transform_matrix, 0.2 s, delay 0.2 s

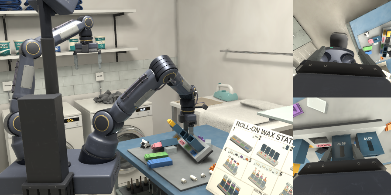R 259 -558 105, 0 0 -100, -96 -29 0, 60. L 373 -56 457, 0 0 -100, 0 -100 0, 110. Base. Camera -1294 -471 622, 98 7 -20, 6 -100 -4
right matrix: 0.286 -0.958 -0.003 0.259 -0.958 -0.286 0.000 -0.558 -0.001 0.003 -1.000 0.105; gripper: 0.060
left matrix: 1.000 0.000 -0.002 0.373 0.000 -1.000 0.002 -0.056 -0.002 -0.002 -1.000 0.457; gripper: 0.110
base: 0.000 0.000 0.000

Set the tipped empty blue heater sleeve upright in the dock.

right matrix: 0.281 -0.958 -0.059 0.264 -0.939 -0.288 0.190 -0.574 -0.199 0.002 -0.980 0.098; gripper: 0.051
left matrix: 1.000 0.000 -0.001 0.374 0.000 -1.000 0.001 -0.056 -0.001 -0.001 -1.000 0.457
